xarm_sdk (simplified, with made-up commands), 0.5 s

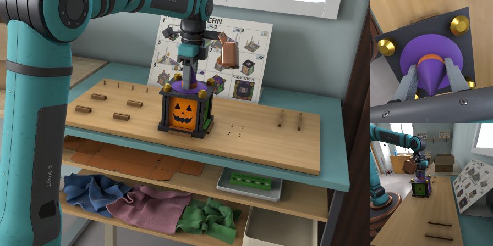R 713 -100 159, 0 0 -100, 100 1 0, 44. Camera -422 -457 607, 86 27 -44, 33 -94 7
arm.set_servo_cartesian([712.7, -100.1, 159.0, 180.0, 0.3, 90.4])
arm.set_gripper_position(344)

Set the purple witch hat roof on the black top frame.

arm.set_servo_cartesian([712.8, -100.1, 158.7, 179.9, 0.3, 90.4])
arm.set_gripper_position(421)
